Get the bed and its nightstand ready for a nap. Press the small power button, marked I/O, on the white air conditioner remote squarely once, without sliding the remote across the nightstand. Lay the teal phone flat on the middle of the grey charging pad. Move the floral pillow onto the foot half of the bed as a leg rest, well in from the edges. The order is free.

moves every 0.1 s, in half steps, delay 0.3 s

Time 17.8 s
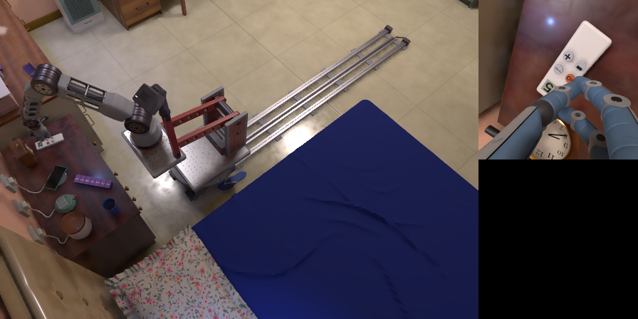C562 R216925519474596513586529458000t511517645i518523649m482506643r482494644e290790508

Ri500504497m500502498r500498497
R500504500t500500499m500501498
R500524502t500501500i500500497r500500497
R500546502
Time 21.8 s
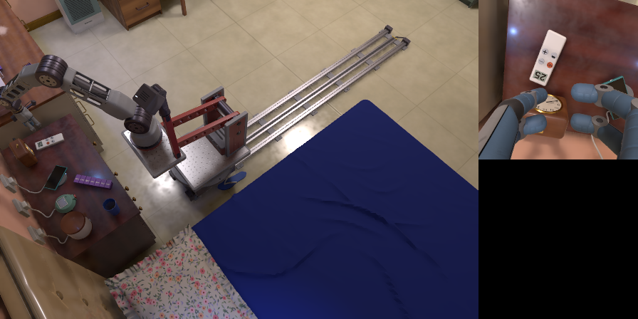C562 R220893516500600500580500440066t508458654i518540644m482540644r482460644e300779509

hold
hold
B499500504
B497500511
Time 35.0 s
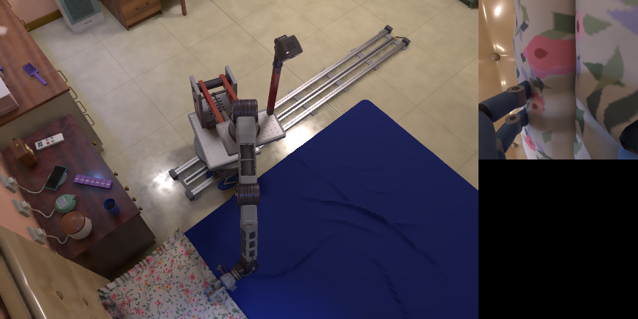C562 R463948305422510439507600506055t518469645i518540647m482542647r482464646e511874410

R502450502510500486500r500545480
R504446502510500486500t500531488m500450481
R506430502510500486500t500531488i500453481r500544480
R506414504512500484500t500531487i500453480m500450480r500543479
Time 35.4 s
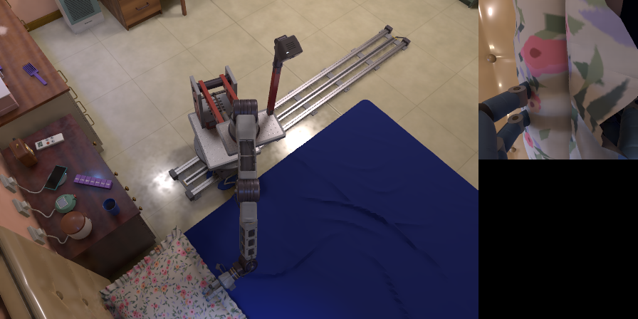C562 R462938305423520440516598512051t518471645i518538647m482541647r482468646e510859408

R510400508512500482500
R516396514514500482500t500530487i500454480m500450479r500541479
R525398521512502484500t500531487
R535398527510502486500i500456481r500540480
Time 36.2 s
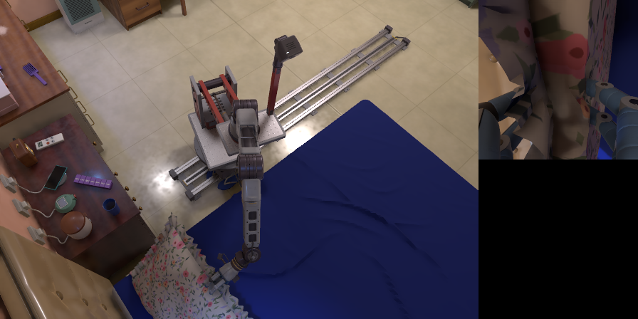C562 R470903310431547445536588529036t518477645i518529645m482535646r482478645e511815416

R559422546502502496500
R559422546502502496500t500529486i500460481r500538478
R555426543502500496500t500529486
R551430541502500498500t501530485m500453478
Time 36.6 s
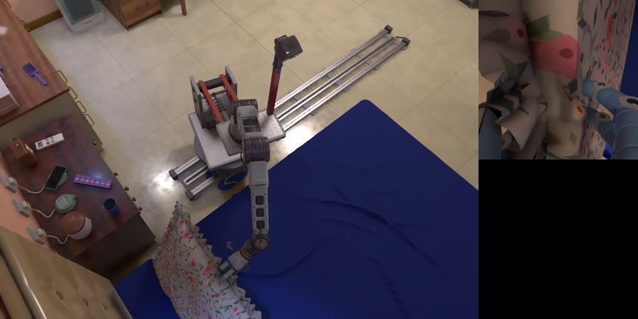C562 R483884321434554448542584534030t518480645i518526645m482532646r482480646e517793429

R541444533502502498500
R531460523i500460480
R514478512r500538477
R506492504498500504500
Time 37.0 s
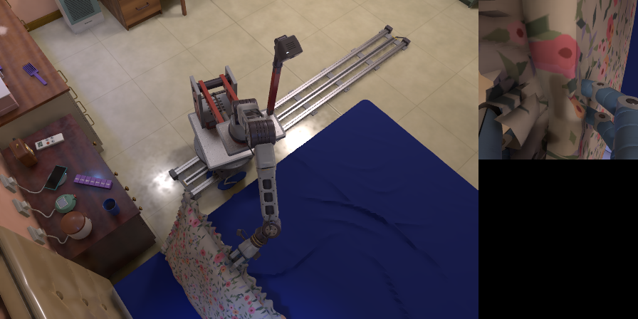C562 R494870329437559450546581536029t518480645i518525645m482532646r482481646e521781439

hold
hold
R500496500496500504500
hold
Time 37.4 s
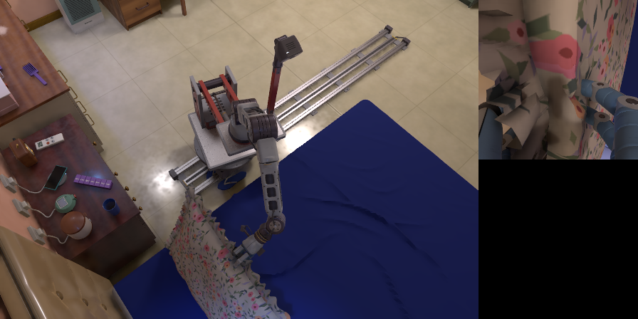C562 R496868331436559451547580537029t518480645i518525645m482532646r482481646e521780440

R500496500496500506500
B500500501
Rm500453478 B499503503
B497510507
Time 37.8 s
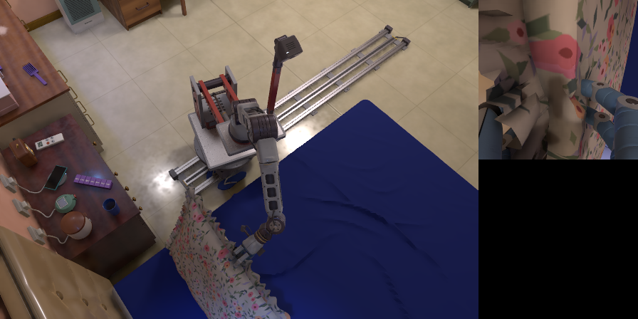C562 R496868331436559450546581536028t518480645i518525645m482532646r482481646e521780440

B494519512
B491528519
B489537524
B488545529
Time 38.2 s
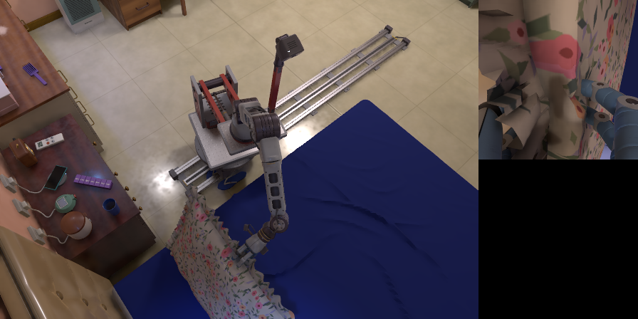C562 R504868333437558449545581537028t519480645i518525645m482532646r482481646e528780444

B487551533
B487557537
B487562539
B488566542
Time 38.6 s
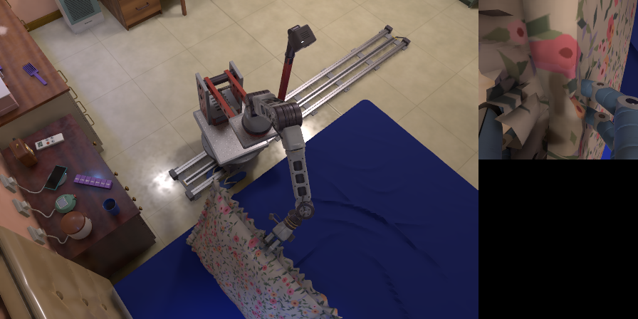C562 R534868345440558445542581540028t519480645i518525645m482532646r482481646e546780454

B490569543
B492571544
B494571544
B497570544
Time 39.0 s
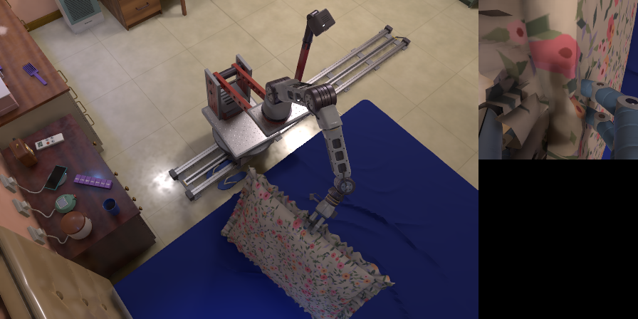C562 R585868369447558438537581545028t519480645i518525645m482532646r482481646e582780478

B500567542
B501563539
B502557536
B504551532
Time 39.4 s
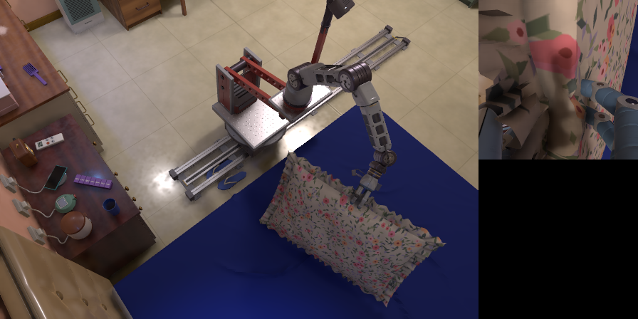C562 R640868399456558432531581549028t519480645i518525645m482532646r482481646e623780508

B505544528
B505536523
B504527518
B503518512
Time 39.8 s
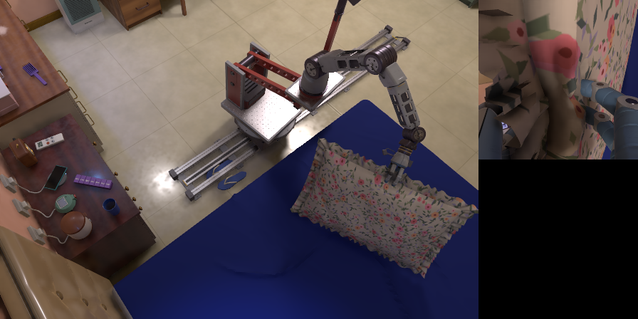C562 R682868426463558428526581552028t519481645i518525645m482532646r482481646e655780533

B502509506
Rm500453478
hold
hold
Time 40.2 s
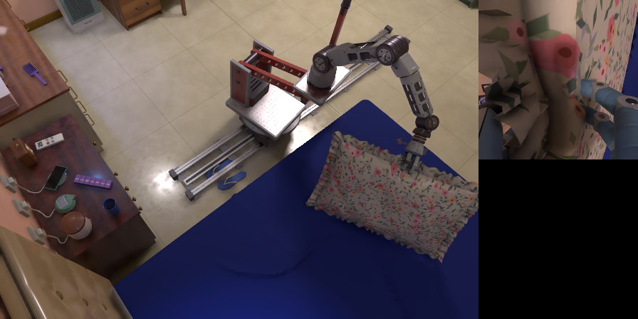C562 R701868439467558426523581553028t519481645i518525645m482532646r482481646e671780547

hold
hold
R502498498
R514508486496504502500
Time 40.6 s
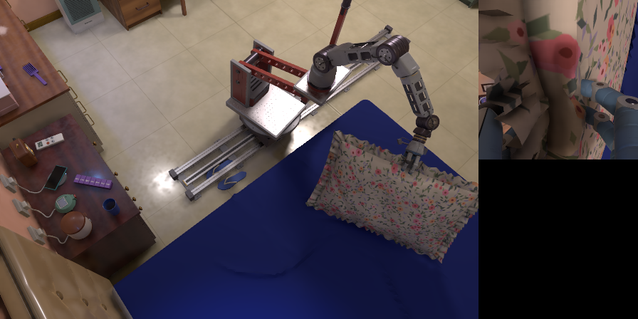C562 R701868438467558426523581553028t519481645i518525645m482532646r482481646e672780547

R529522471496508502500
R547538451496510502500
R558548442494512500500
R565564448492514502500
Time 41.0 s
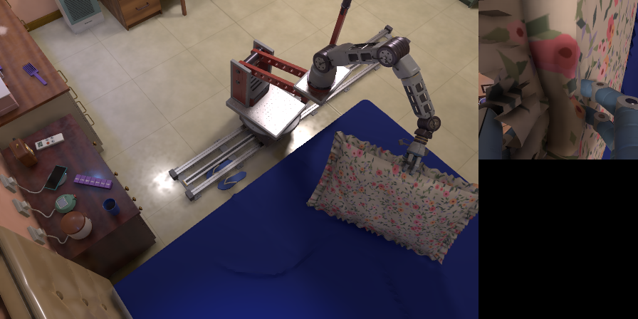C562 R704871435465558427525581553028t519481645i518525645m482532646r482481646e675784545

R565572466490514504500
R560582498486508506500
R549586527480502509500
R543588549478500511500
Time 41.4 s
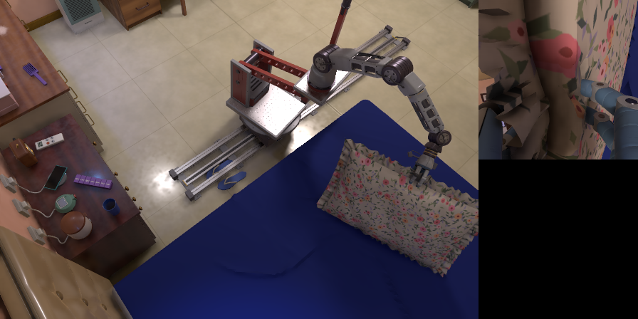C562 R715882426458558430529582550028t519481645i518525645m482532646r482481645e684801536

R539594555480498511500m500453478
R533596553480498509500
R529600549480498509500
R527596545482500510500t500529486
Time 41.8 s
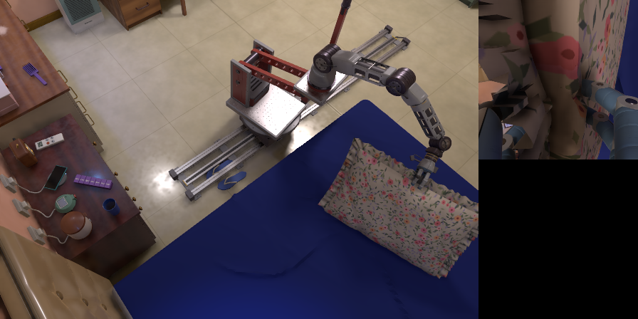C562 R725900433453547425524588540028t518481645i518525645m482530646r482482645e696819536

R521600539484500508500
R513602528486500508500
R509602524486498508500r500537478
R513592524486498508500t500527486i500460479
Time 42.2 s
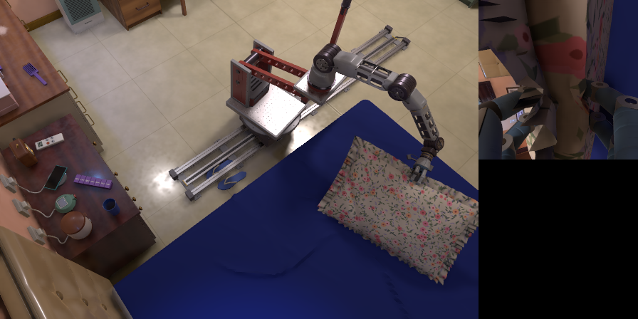C562 R733917444450533420517595528027t518482645i518524645m482527646r482482645e706835540

R515588524486498508500m500459479r500535479
R509576520488500506500t500526487r500535479
R506562514496500504500m500461479r500534479
R500536504t501514494i500473488m500473488r500521489
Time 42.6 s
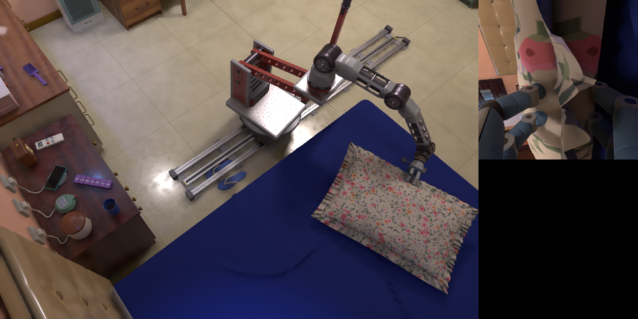C562 R736936450448521417511598518022t518485644i518523645m482523645r482485644e710858544

Rt501489502i500499499m500500499r500493501
Rt500471503i500518501m500519501r500472503
Rt500468503i500523501m500524501r500469503
Ri500523501r500467502
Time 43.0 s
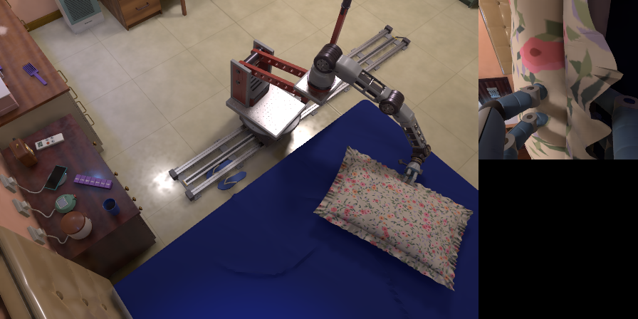C562 R738946453448516416508599514021t518486644i518523646m482522646r482486644e711876548

Rt500492500i500510500m500510500r500475499
Rr500491499
Rt500502500i500499500r500503500
Rm500498500r500507501
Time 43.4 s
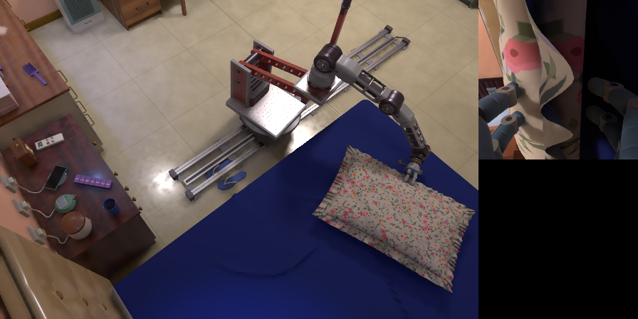C562 R737947453448516416509599514073t518455647i518544646m482543647r482455647e710876547

Rt500501500i500496501m500497500r500507501
hold
Ri500495500m500497500r500502500
R502500502t500497500i500499500m500501500r500498500
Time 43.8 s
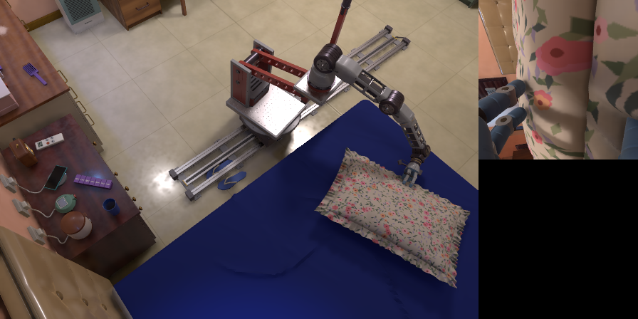C562 R737947453448517416509599515075t518456647i518547646m482546647r482453646e710876547

R512500516t500494500i500503500m500505500r500494500
R523502535t500491500i500508500m500510500r500490500
R533502551t500489500i500512500m500512500r500489500
R536498559t500489500i500515500m500514500r500488500
R534482557502500498500t500490500i500514499m500511500r500490500
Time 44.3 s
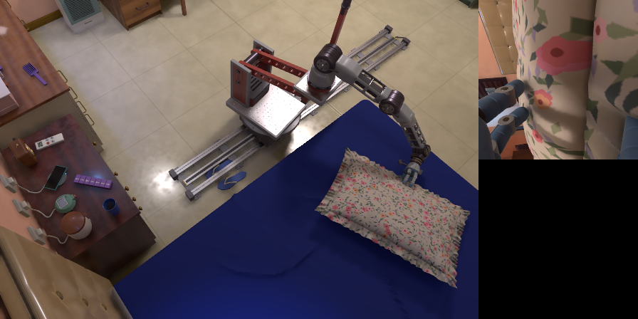C562 R738947454448517416509599515077t518454647i518547647m482546647r482454647e711876548

R529462549i500506500m500506500
R519430531504500496500
R510410516508500496500i500498500
R504398506510500494500
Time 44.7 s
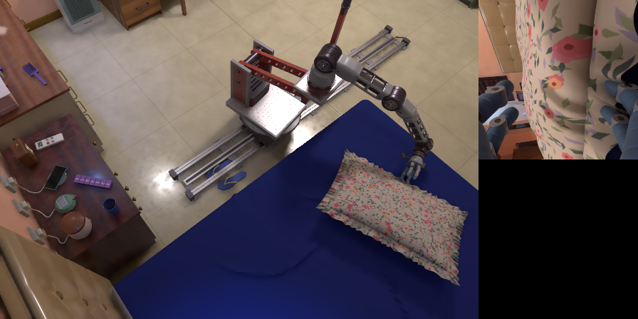C562 R745946465448518416509598515107t518440647i518563647m482562647r482440647e715873554

R502406506508500494500
R502424504506502496500
R502448504504502498500
R502474502
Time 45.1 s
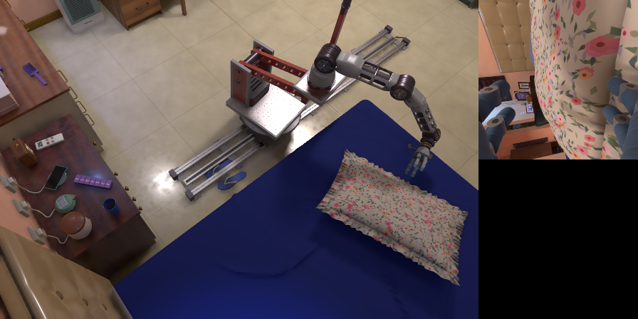C562 R748929470449523417512597520110t518437647i518563647m482563647r482438647e718851556

hold
hold
hold
hold
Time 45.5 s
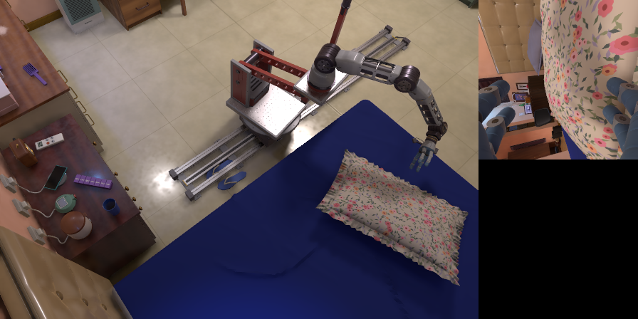C562 R748917471449527418514596523110t518437647i518563647m482563647r482437647e717838557

hold
R498500498
R496500496
hold
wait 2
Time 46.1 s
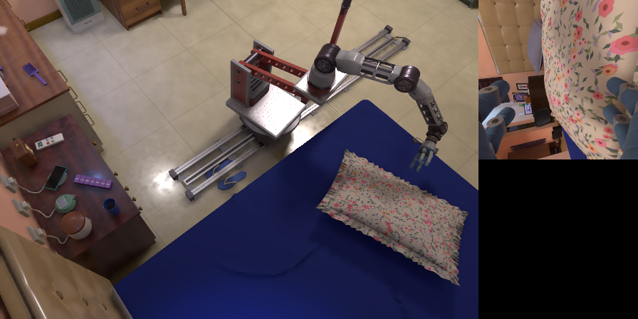C562 R748917470449526418514596522110t518437647i518563647m482563647r482437647e717838557

hold
hold
hold
hold
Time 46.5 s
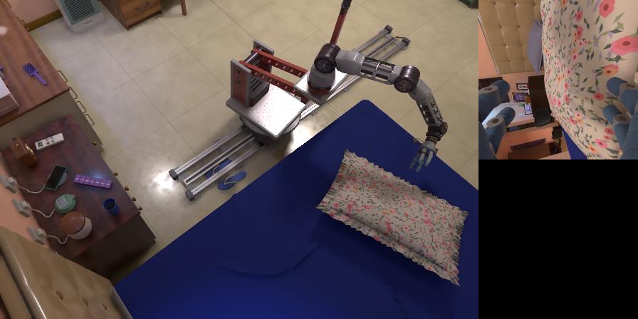C562 R748917470449526418514596522110t518437647i518563647m482563647r482437647e717838556

hold
hold
hold
hold
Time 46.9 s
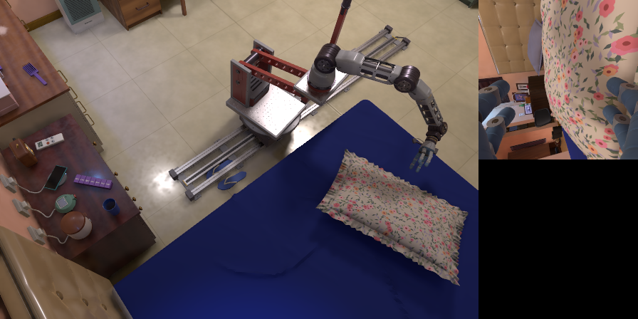C562 R748917470449526418514596522110t518437647i518563647m482563647r482437647e717838556

done
